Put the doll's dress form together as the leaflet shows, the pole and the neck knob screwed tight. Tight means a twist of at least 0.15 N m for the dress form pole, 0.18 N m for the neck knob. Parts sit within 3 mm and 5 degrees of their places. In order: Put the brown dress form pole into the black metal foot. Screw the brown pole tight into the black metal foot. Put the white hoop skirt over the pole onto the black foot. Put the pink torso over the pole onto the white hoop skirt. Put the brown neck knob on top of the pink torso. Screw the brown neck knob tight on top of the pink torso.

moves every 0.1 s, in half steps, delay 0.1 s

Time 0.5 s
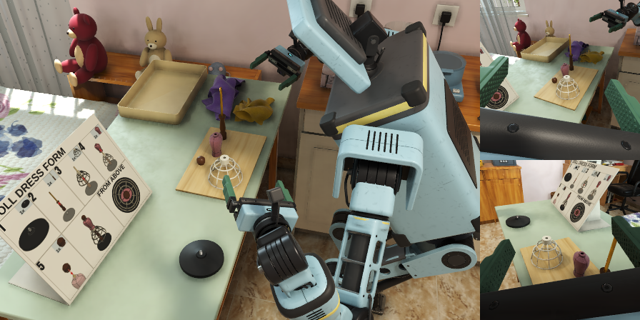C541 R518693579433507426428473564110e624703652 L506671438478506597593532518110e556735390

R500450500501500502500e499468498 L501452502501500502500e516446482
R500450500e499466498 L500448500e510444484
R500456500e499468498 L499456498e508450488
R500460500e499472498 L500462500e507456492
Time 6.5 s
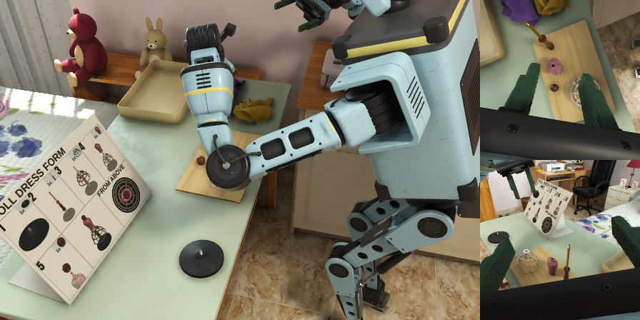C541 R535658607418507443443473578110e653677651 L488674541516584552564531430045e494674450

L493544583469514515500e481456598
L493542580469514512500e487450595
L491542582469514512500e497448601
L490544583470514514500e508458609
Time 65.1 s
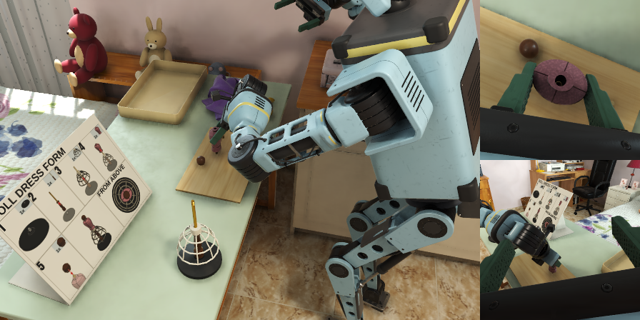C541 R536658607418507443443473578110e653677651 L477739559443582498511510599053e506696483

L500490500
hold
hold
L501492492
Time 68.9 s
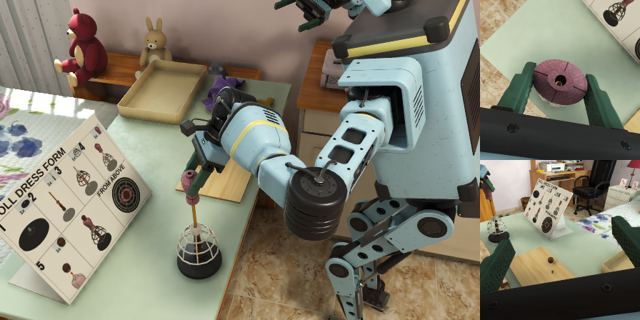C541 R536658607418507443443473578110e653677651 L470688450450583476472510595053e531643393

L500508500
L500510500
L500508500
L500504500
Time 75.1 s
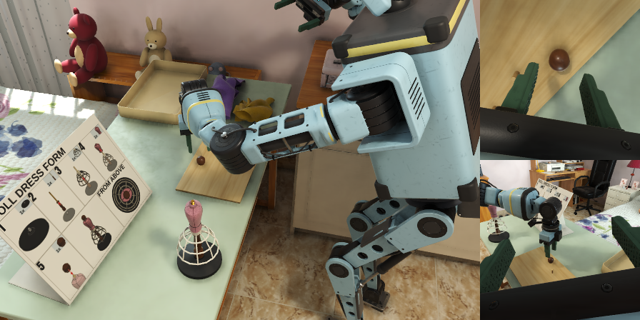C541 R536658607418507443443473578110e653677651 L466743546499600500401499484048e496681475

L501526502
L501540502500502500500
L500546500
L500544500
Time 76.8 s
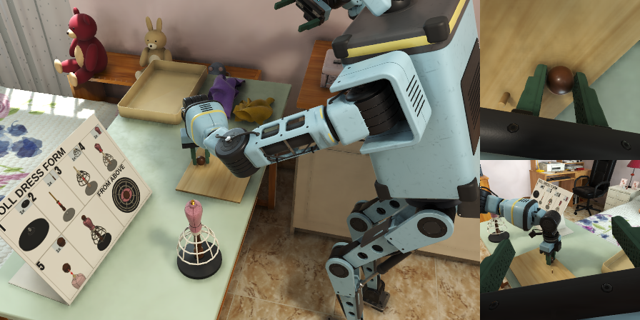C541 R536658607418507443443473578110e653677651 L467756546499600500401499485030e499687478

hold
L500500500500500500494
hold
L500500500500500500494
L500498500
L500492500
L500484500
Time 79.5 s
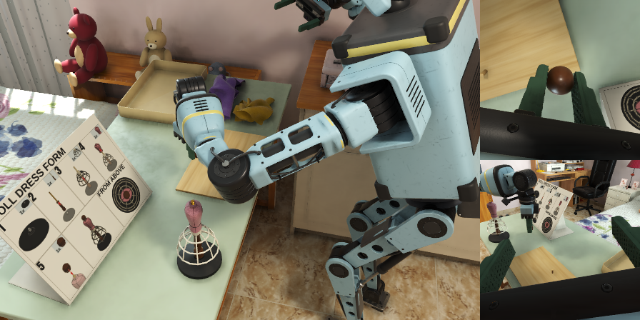C541 R535658607418507443443473578110e653677651 L468721515500600500426500433027e496676445

L505442427499464498500
L503446428499464498500
L502448426500464500500
L504450425500464500500
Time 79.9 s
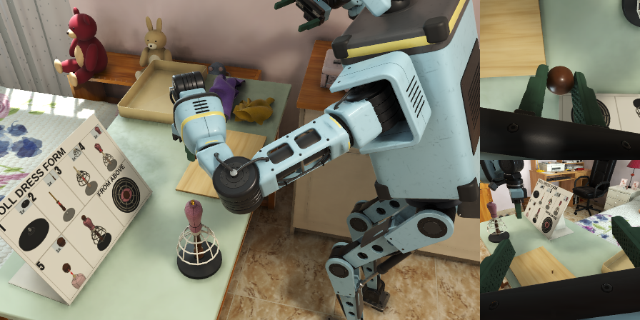C541 R536658607418507443443473578110e653677651 L469708499501600500448500415027e499670432

L504452422499464498500
L504456419499464498500
L506460418500462500500
L506466418500464500500
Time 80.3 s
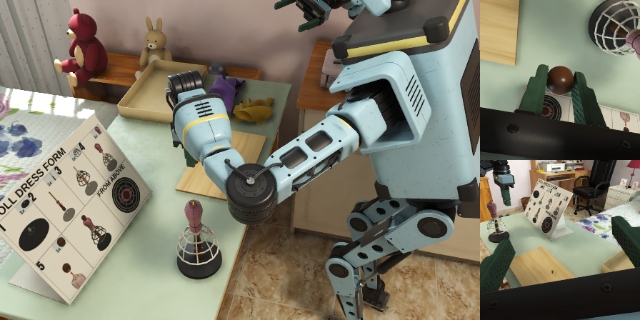C541 R535658607418507443443473578110e653677651 L470698481501600500474500404027e505663418

L505474414499464498500
L505482414499464498500
L505494417500466500500
L505504424500468500500
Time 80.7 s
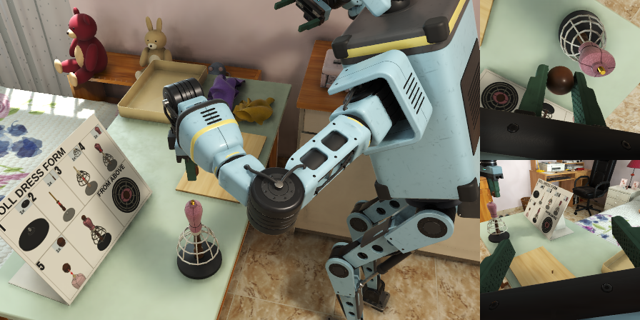C541 R536658607418507443443473578110e653677651 L471693463501600500501500400027e515653405

L503512441500474500500
L501518460500484500500
L501516479500492500500
L501512492
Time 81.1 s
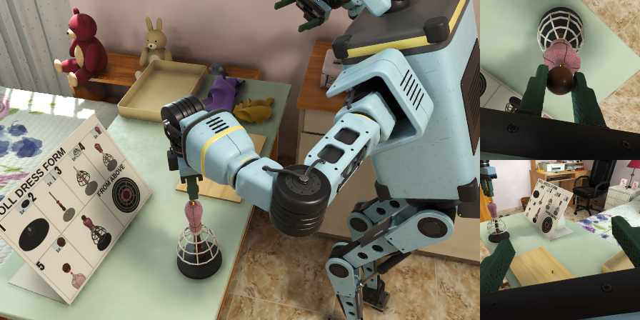C541 R536658607418507443443473578110e653677651 L472696451501600500518500402027e525645397

L500506497
hold
hold
hold
L498504501
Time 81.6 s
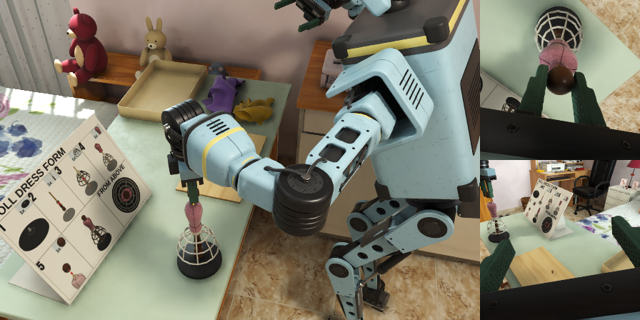C541 R536658607418507443443473578110e653677651 L472697450501600500519500402027e526644396

L496508501
L494512499
L494512499
L496512501
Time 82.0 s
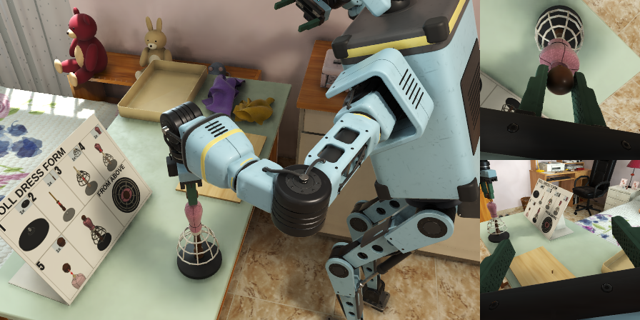C541 R535658607418507443443473578110e653677651 L471699450501600500519500402027e525645396

L498512501
L500512500
L500514500
L500516500
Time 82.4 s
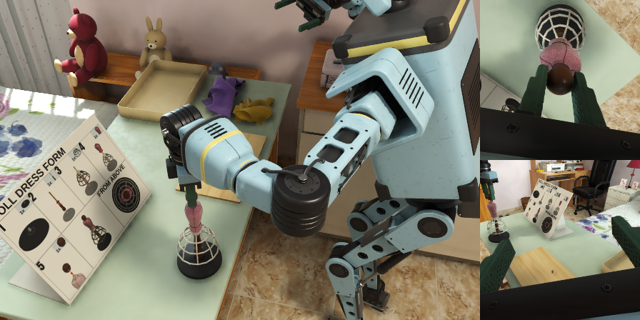C541 R536658607418507443443473578110e653677651 L471700451501600500519500402027e525645396

L502516499
hold
hold
L501508502
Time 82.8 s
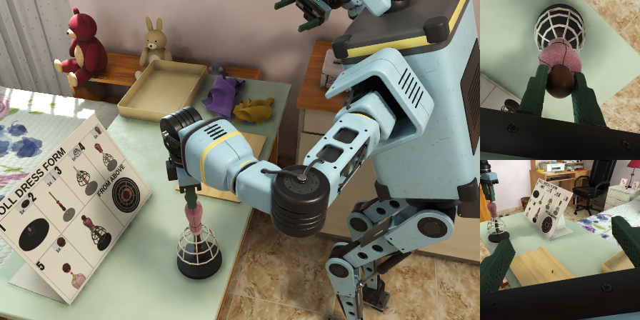C541 R536658607418507443443473578110e653677651 L471702450501600500519500402027e525645396

hold
L500500500501500502500
L498500501499500508500
L498500501499500514500
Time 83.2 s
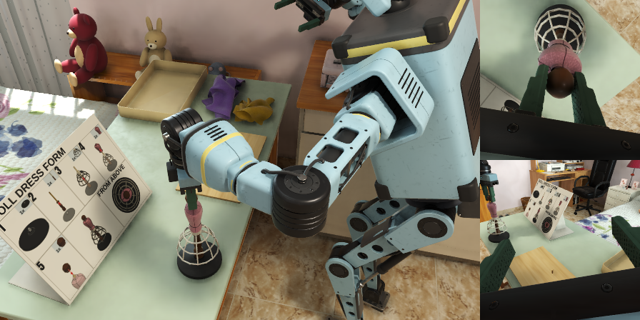C541 R536658607418507443443473578110e653677651 L471702450500600500519500402027e525645396

L498500501498500520500
L497500500496500524500
L497502500496500521500
L497502500499500514500
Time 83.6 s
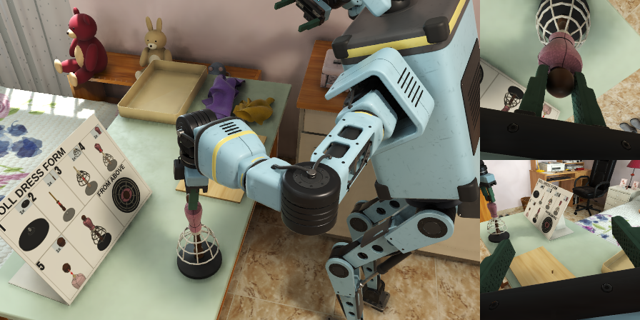C541 R536658607418507443443473578110e653677651 L471702450485599498519500402027e529641394

L498504501498500507500
hold
hold
L498504501500512500500
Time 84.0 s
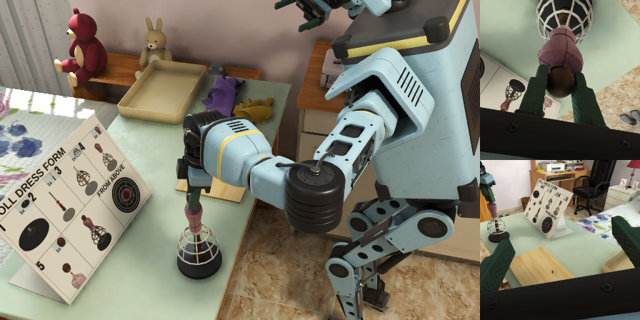C541 R536658607418507443443473578110e653677651 L471702450480598497519500402027e530639394

L498506501500524500500
L500506503500532500500
L500506503500536500500e507498497
L498506501500538500500
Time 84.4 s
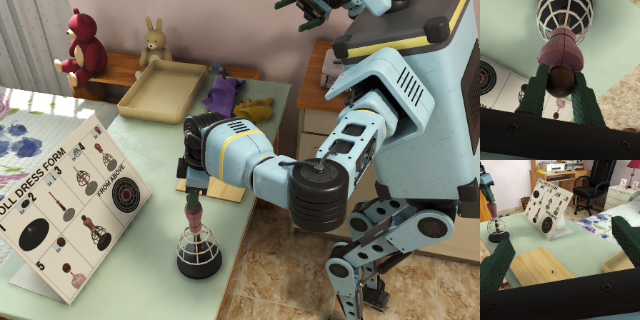C541 R536658607418507443443473578110e653677651 L471702450480598500501501400027e532638393

L498506501500540500500
L500506503500540500500
L500506503499540498500
L500506503499538498500
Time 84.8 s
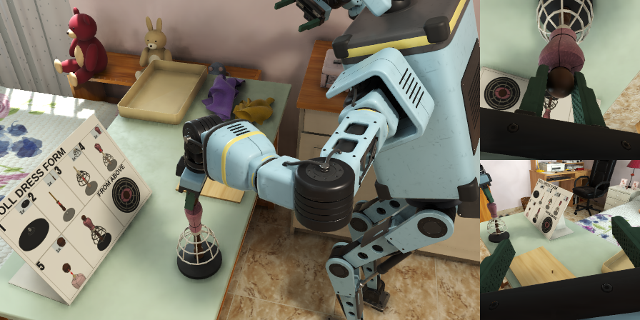C541 R536658607418507443443473578110e653677651 L471702451480598507472501404027e534636392

L500506503500538500500
L500506503502540499500
L500506503500540497500
L500506503499536498500
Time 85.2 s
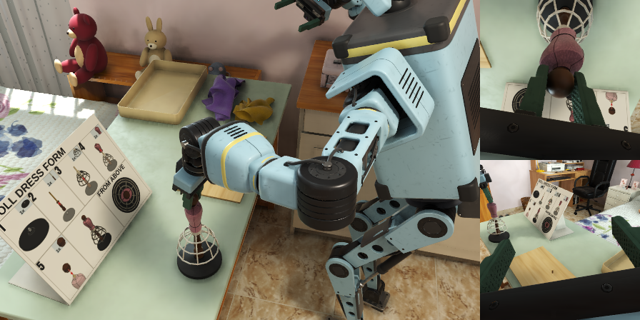C541 R536658607418507443443473578110e653677651 L471702451483598512445501416027e535635392

L500506503500528500514
L498506501500516500513
hold
hold
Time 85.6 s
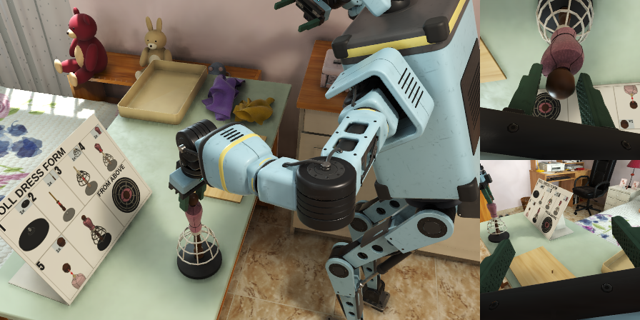C541 R535658607418507443443473578110e653677651 L470703451485598515432501427040e535636392

L502498499499500498500
L502496499492500491500
L502492499486500483500
L503490497482500481500
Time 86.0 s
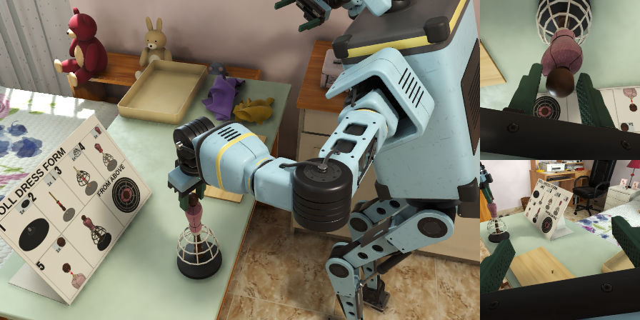C541 R536658607418507443443473578110e653677651 L471703451490599511432501427040e533637392

L503490497482500481500
L503494497488500489500
L502498499496500495500
L500500500
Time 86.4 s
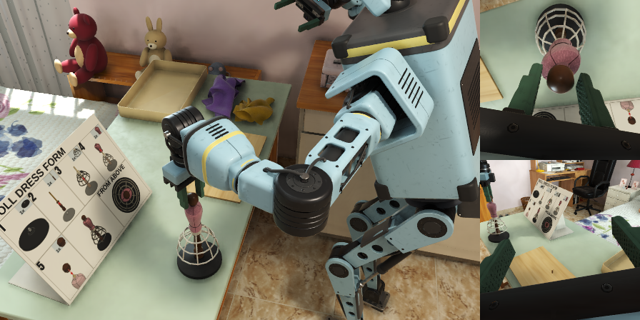C541 R535658607418507443443473578110e653677651 L471701450500600501432501427040e526644396

hold
hold
hold
L500500500500456500500
L500500500500412500500
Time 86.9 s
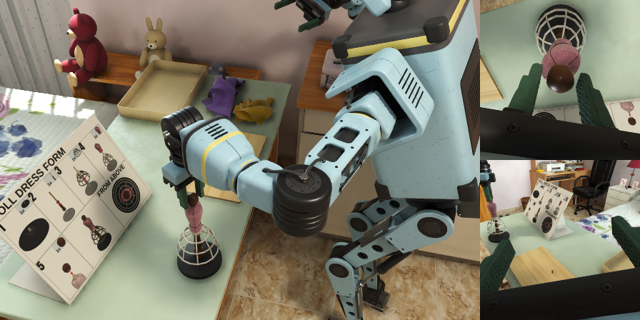C541 R535658607418507443443473578110e653677651 L471701451501600501432501427040e526644396

L500500500500398500500
L500500500500398500500
L502500499500396500500
L502500499500394500500
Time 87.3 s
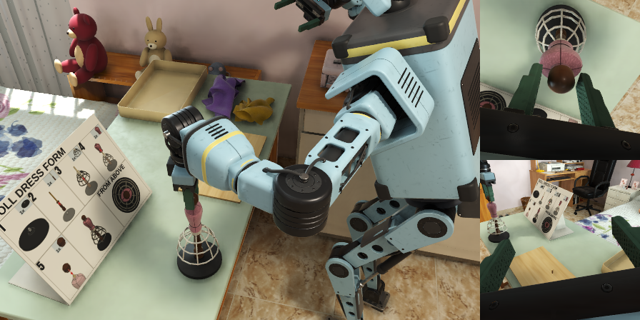C541 R536658607418507443443473578110e653677651 L471701451501600501497501400040e526644396

L500500500500398500500
L498500501500398500500
L500500500500396500500
L500500500500396500500
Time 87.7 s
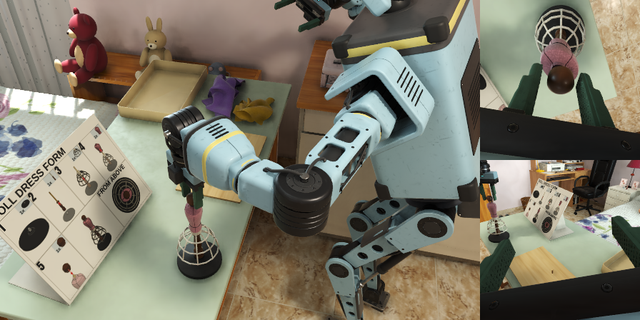C541 R536658607418507443443473578110e653677651 L471701451500600501569500428040e526644396

L500500500502398499500
L500500500502396499500
L499500498500396500500
L500500500500404500500
